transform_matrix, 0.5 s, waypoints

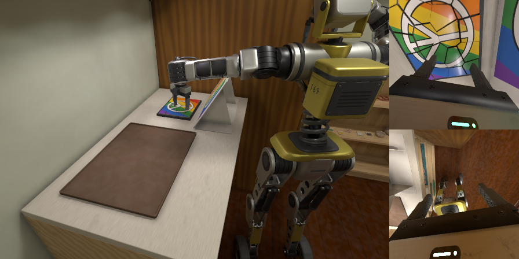R 321 -118 1258, 0 0 -100, 0 -100 0, 110. L 397 512 912, 0 0 -100, -68 -73 0, 80. Base. Camera -667 501 1441, 84 -5 -54, -6 -100 0
right matrix: 1.000 -0.002 -0.002 0.321 -0.002 -1.000 0.001 -0.118 -0.002 -0.001 -1.000 1.258; gripper: 0.110
left matrix: 0.730 -0.684 -0.003 0.397 -0.684 -0.730 0.002 0.512 -0.003 0.001 -1.000 0.912; gripper: 0.080
base: 0.000 0.000 0.000

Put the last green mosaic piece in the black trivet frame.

left matrix: 0.729 -0.684 -0.002 0.429 -0.684 -0.729 0.001 0.534 -0.002 0.001 -1.000 0.980; gripper: 0.110
